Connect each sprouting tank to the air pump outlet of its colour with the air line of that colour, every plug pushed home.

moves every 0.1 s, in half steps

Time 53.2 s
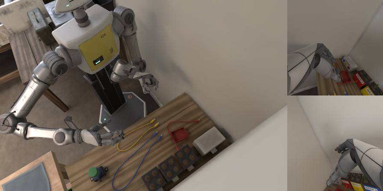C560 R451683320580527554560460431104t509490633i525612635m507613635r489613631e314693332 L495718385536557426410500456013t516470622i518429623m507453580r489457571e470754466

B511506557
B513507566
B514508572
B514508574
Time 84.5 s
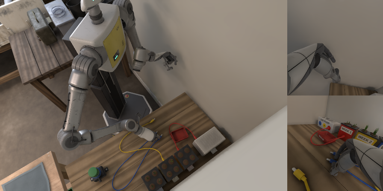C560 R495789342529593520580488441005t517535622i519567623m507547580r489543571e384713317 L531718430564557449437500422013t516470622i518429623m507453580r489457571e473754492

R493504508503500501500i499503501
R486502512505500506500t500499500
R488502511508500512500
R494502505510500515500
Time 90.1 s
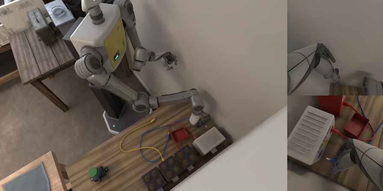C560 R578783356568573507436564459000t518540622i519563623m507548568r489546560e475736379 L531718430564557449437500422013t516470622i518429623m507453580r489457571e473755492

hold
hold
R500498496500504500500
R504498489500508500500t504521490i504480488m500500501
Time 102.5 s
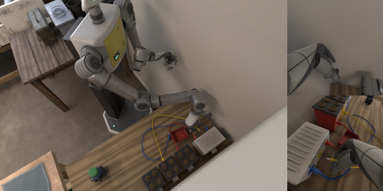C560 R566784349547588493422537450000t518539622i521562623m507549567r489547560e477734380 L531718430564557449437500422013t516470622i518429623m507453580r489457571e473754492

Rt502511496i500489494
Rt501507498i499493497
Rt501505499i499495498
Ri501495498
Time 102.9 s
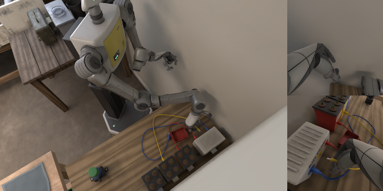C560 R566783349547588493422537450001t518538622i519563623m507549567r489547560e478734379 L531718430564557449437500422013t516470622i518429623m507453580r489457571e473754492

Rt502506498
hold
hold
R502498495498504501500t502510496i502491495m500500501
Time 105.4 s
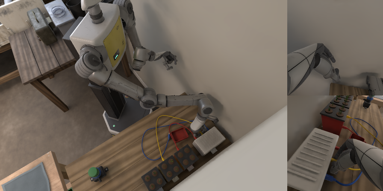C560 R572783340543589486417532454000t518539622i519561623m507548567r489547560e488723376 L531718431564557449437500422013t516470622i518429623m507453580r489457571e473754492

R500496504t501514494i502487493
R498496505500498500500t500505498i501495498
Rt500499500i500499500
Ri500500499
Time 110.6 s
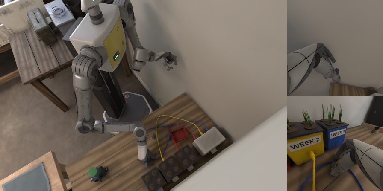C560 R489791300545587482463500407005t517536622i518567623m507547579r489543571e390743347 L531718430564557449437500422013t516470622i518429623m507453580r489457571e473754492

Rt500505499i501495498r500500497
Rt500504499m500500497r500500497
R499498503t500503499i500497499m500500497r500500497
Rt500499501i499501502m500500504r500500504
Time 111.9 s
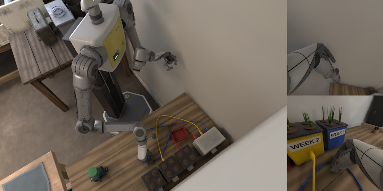C560 R489790300545587482463500407000t519545624i520558625m507547580r489544571e390743347 L531718430564557449437500422013t516470622i518429623m507453580r489457571e473754492

R496500502t501509496i501491495m500500497r500500497
R491498505500502500500t501510496i501490495
R481498507498504501500t501510496m500500496r500500497
R471498508499508503500m500500497r500500497
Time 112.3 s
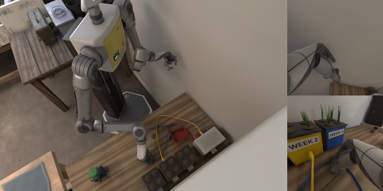C560 R488790301545587481461500408000t518544623i519558625m507547577r489544568e388743348 L531718430564558449437500422013t516470622i518429623m507453580r489457571e473754492

R461498511501512502500t501511496m500500497r500500497
R453498513500516500500t501511496m500500497r500500497e476502519
R445498515500518500500t501508497i501493496m500500497r500501497e472500521
R438498516501518502500t501509497i502492496m500500497r500501497
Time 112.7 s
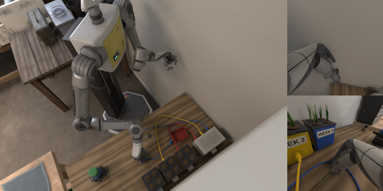C560 R478790303542588477452500412000t518544624i519558625m507547573r489544565e383743352 L531718430564557449437500422013t516470622i518429623m507453580r489457571e473754492

R435498517501520502500t501508497m500500497
R432498516501522502500t501509496m500501497r500501498
R430498517501522502500t501509496i501491495e468500530
R430500517502522504500t501510496i501490495m500501498r500501498e467496528
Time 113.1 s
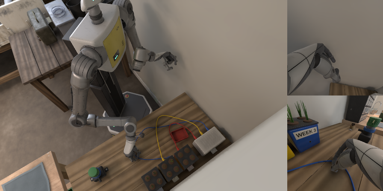C560 R464790306537588472439500420000t519545624i520558625m507548569r489545562e376743359 L531718430564557449437500422013t516470622i518429623m507453580r489457571e473754492

R430500517502522504500t501510496r500501499e468498530
R434498516501522502500t501510496e472498532
R437500516501520502500e471498531
R443500516501518502500e474496529
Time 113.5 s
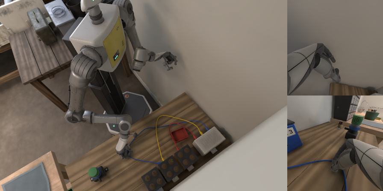C560 R450790308532589468428500431000t518544624i519557625m507548568r489546561e369742366 L531718430564557449437500422013t516470622i518429623m507453580r489457571e473754492

R451500514501516502500t501508497i501493496e480496526
R456500511501514502500t501509496i501492495e482496522
R466500508501510502500t501510496i502491495
R477500507501506502500
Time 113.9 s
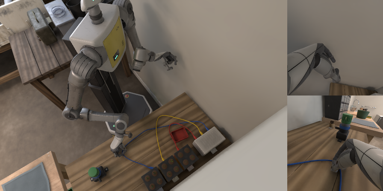C560 R440790310528590465421500438000t518544624i519557625m507548568r489546561e364741370 L531718430564557449437500422013t516470622i518429623m507453580r489457571e473754492

R488500504
hold
R498500501
hold
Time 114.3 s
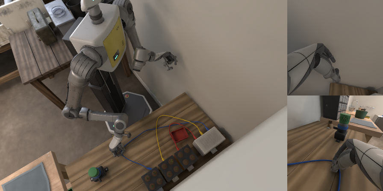C560 R439790311527590465421500439000t519544624i520557625m507548568r489546561e364741371 L531718430564557449437500422013t516470622i518429623m507453580r489457571e473754492

hold
hold
R499500512497504499500
R496500522497506499500e508514534
R495500538499510498500e516522562
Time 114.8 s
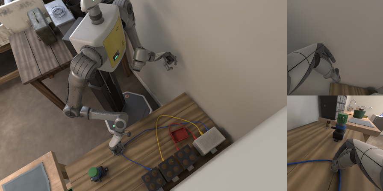C560 R438790313526589463419500442000t519545624i520558625m507548568r489546561e364742374 L531718430564558449437500422013t516470622i518429623m507453580r489457571e473754492

R493500553499514498500e522524583
R492500564497516499500e524522591
R490500568497516499500
R491500565497516499500r500500499
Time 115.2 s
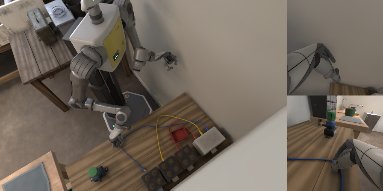C560 R436790324523589460413500450000t519545624i520558625m507548568r489546561e368747391 L531718430564557449437500422013t516470622i518429623m507453580r489457571e473754492

R493500557497516499500
R494500546497512499500
R496500531500508500500
R497500517500504500500t501509496
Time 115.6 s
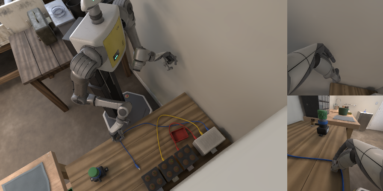C560 R435790334519588457409500459000t519545624i520558625m507548568r489546560e370747400 L531718430564557449437500422013t516470622i518429623m507453580r489457571e473754492

Rt501507497i501493496r500500501
Rt501506497i501494497m500500502r500499502
R498500501t501507497m500499503r500499503
Rt501507497i501493496m500500502
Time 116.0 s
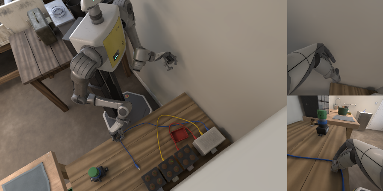C560 R435790334519588457409500459000t519545624i520558625m507548570r489545562e370747401 L531718430564557449437500422013t516470622i518429623m507453580r489457571e473754492

Rt500504497i500496497m500500502r500499503
Rt500497498i500502498m500500504r500499506
Rt499493499i499506499r500498507
Rt499493500i499507500m499499508r500499506
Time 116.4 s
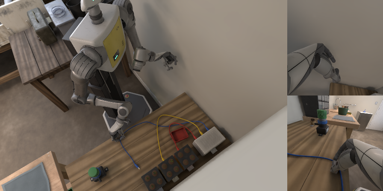C560 R435790334519588457409500459000t518540622i519561624m507548574r489543569e370747401 L531718430564557449437500422013t516470622i518429623m507453580r489457571e473754492

Ri499505500
Rm500499504
Rt500499500m500500502
Rt500498500i500501500
Rt499494499i499504500
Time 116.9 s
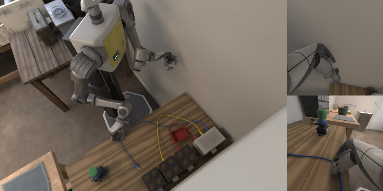C560 R435790334519588457409500459003t517537622i519565624m507547580r489543571e370747401 L531718430564557449437500422013t516470622i518429623m507453580r489457571e473754492

R498494501t500498500i500501500
R498486501t499496500i499504500
R498478501t499496500i499504500e496500493
R503478496497500499500
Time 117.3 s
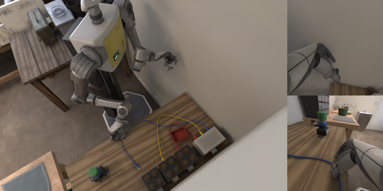C560 R435787334519588457409500459011t517531622i518570624m507547580r489543571e370747400 L531718430564557449437500422013t516470622i518429623m507453580r489457571e473754492

R509478487494498496500
R521472467482492491500i500501500
R532464448473486487500
R544468428475480486500e493496438
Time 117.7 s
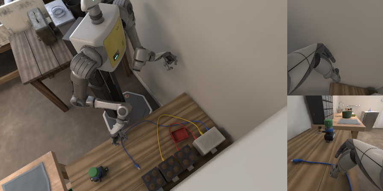C560 R441781325528580447412500452013t516530622i518572624m507547580r489543571e370747396 L531718430564557449437500422013t516470622i518429623m507453580r489457571e473754492

R553476415483478488500e510504439
R559488408489476492500e526510449
R560498407493476495500e528508441
R554506417498478501500e526502431
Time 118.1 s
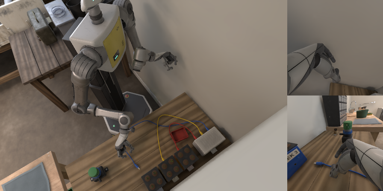C560 R454780305541575448421500438014t516530622i518572624m507547580r489543571e374749383 L531718430564558449437500422013t516470622i518429623m507453580r489457571e473754492

R544510433504482503500e525498434
R532512452504486504500
R521512471504490503500
R510506488
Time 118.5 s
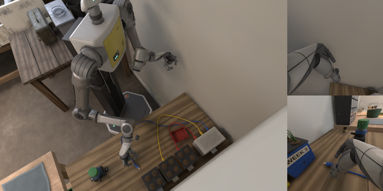C560 R460783296543577454427500431014t516530622i518572624m507547580r489543571e378748372 L531718430564557449437500422013t516470622i518429623m507453580r489457571e473754492

R502502499
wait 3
R499498503
hold
hold
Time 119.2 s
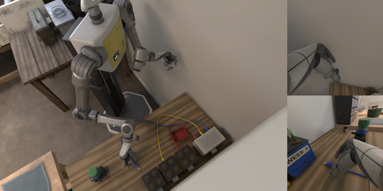C560 R461783296543577454427500431014t516530622i518572624m507547580r489543571e378748372 L531718430564557449437500422013t516470622i518429623m507453580r489457571e473754492

hold
R504504496
R512512487500498500500t500501500i500498500
R514520484500496500500i500499500
R515522486500494500500t500505499i500495498m500500499r500500499
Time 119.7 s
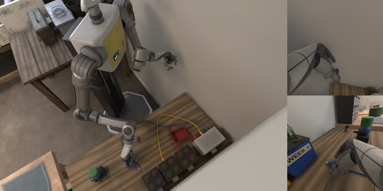C560 R463786294544578455428500430013t516530622i518571624m507547580r489543571e380749370 L531718430564557449437500422013t516470622i518429623m507453580r489457571e473754492

R511520490t500501500i500499500m500501500r500500501
R504516496500498500500t500501500i500499500e503498487
R502512499500498500500t500506499i501494498m500500499r500500499
R500508500t500500501i500499500m500500501r499500500
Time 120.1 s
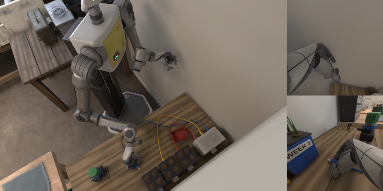C560 R464790292545578456430500429009t517533622i518569623m507547580r489543571e381749368 L531718430564557449437500422013t516470622i518429623m507453580r489457571e473754492

Rt500503499i500497499m500499500r500500499
Rt499498501i499502502m500500501r500500501
Rt500498501
hold
Rt500501500i500499500
Rt500501500
Rt500505499i501494498m500500499r500500499
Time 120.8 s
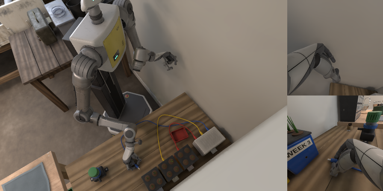C560 R465790292545578456430500429006t517534622i518567624m507547580r489543571e381749368 L531718430564557449437500422013t516470622i518429623m507453580r489457571e473754492

Rt501510497i502489496m500500497r500500497
R499496503t501513496i502488495m500500496
R500486504t500509497i501492496r500500497
R503478505503502496500t500504499i501497499m500500497r500500497
